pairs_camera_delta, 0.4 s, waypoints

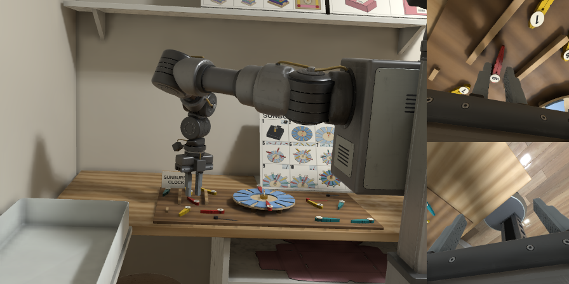R 718 -3 1434, -5 98 18, 89 13 -43, 110. L -64 158 1541, -5 98 18, 85 -6 52, 23. Camera 488, 5 -98 -19

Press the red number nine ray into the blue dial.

R: position x=+0 y=+0 z=+0 | L: position x=+1 y=+15 z=+1
